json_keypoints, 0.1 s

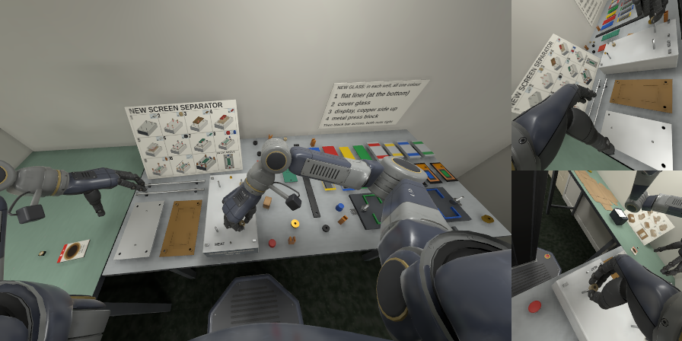R 301 14 133, 0 0 -100, -49 87 0, 9, tips 15 33 124, 24 55 125, 6 58 125, -10 43 56, -22 42 51. L 391 360 173, 0 0 -100, -64 77 0, 96, tips 15 12 123, 21 -106 124, 4 -106 125, -13 -107 122, -28 -104 102. Base. Head -6 52. Camera 108 -6 622, 62 -6 -78, -10 -99 0
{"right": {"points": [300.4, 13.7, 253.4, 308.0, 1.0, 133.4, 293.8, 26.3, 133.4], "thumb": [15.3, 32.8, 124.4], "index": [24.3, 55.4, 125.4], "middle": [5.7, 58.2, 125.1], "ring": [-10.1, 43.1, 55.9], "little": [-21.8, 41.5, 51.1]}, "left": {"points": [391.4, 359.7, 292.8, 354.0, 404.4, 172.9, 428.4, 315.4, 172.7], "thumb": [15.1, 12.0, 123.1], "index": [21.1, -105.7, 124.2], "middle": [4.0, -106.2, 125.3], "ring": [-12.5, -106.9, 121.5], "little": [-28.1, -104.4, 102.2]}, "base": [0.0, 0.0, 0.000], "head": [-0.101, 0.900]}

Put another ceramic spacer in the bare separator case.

{"right": {"points": [301.3, 12.7, 252.5, 306.6, 3.9, 132.5, 296.7, 21.3, 132.5], "thumb": [16.5, 41.1, 122.2], "index": [23.0, 50.4, 123.6], "middle": [5.7, 55.0, 123.7], "ring": [-10.2, 43.4, 55.7], "little": [-21.4, 41.5, 51.1]}, "base": [-0.2, 0.0, 0.000]}
